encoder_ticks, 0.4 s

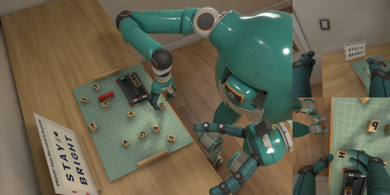R joints 67 75 -40 143 88 -98 88, 319 -220 58, 0 0 -100, 99 -11 0, 38, tips 0 -28 146, 12 27 147, -12 27 147. L joints 78 76 -14 130 -109 66 -50, 519 135 382, 77 -54 -35, -58 -82 0, 126, tips 0 75 145, 12 -74 147, -12 -74 147. Torso joints 419. Base. Camera 760 251 904, -38 -49 -78, -75 66 -5
2812,2904,1596,3679,3052,932,3049,38,0,-28,146,12,27,147,-12,27,147,2941,2910,1894,3525,807,2796,1476,126,0,75,145,12,-74,147,-12,-74,147,419,0,0,2048

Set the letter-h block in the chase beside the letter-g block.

2792,2902,1584,3677,3023,943,3035,27,0,-22,146,12,22,147,-12,22,147,2941,2910,1894,3525,806,2796,1476,126,0,75,145,12,-74,147,-12,-74,147,419,0,0,2048
